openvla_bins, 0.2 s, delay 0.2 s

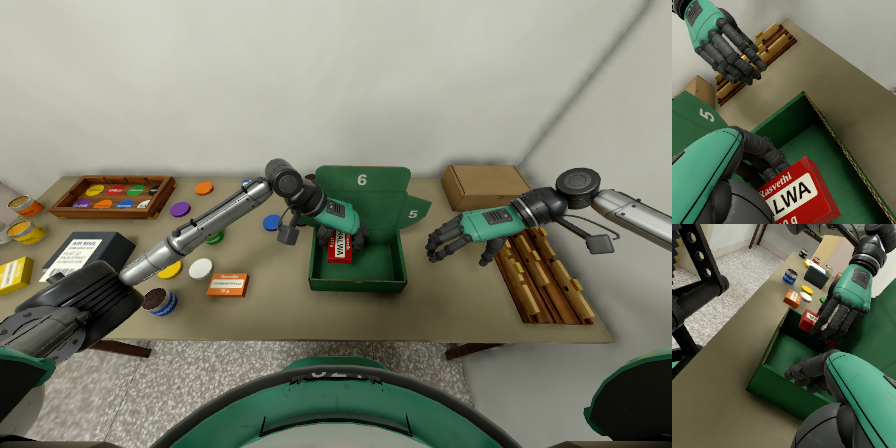R 269 77 490, -15 70 70, -99 -13 -8, 96, tips 15 -12 123, 21 106 124, 4 106 125, -12 107 122, -28 105 102. L 12 52 526, -1 60 80, -100 -2 0, 51, tips 15 -11 125, 21 -77 126, 4 -78 126, -13 -79 122, -27 -73 110. Base. Head 0 49. Camera 1345, 0 -60 -80

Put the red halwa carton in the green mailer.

128 128 128 128 128 128 255 128 128 128 128 128 128 128 128 128 128 128 128 128 128 128 128 140 143 128 128 128 98 128 128 128 128 128 128 128 128 128 128 128 128 128 128 128 128 128 128 128 128
